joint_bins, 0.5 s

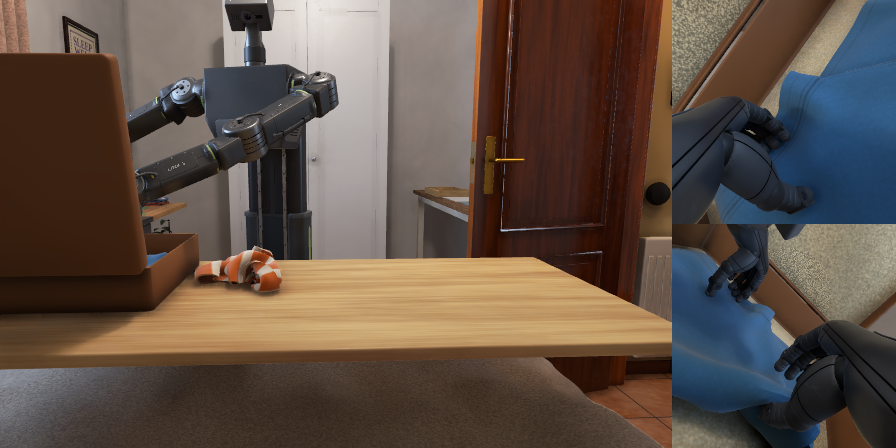R joints 28 63 -61 101 11 -19 55, 515 -266 859, 30 11 -95, 88 35 32, 33, tips 12 16 105, 18 62 106, 4 62 105, -10 62 102, -23 64 92. L joints 61 -18 -93 26 38 -49 66, 606 -108 827, -5 0 -100, -100 1 5, 50, tips 13 -9 105, 18 -71 106, 3 -71 105, -10 -71 102, -23 -72 92. Torso joints 795. Base. Camera 1378 597 1090, -96 -25 -15, -25 97 0

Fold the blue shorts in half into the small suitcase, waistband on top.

166 138 99 141 176 106 102 143 128 124 128 128 132 128 128 132 128 128 132 128 128 131 128 134 143 128 162 124 110 140 189 128 130 128 128 125 127 128 124 128 128 126 128 128 126 128 128 128 128 128
